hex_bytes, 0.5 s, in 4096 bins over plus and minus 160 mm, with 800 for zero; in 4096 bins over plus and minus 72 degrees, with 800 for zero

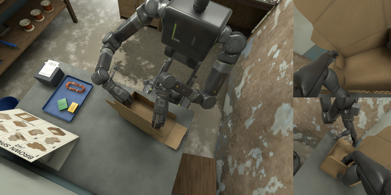R -77 847 355, 23 97 -13, 81 -26 -53, 13, tips 15 29 124, 24 57 126, 6 58 125, -10 40 66, -22 39 59. L 87 836 271, -3 99 -12, 19 12 97, 96, tips 15 33 109, 21 -127 109, 4 -126 111, -12 -128 108, -30 -121 88. Base. Camera 900, 4 91 41, 100 -4 0

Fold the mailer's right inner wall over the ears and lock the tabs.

8087E980174E8017FFFFF8249667787D974E7AE7F77747A78017FF7DE80B7FA7D98007FF801800800800000800800800800800800800800800800800800800800800800800800
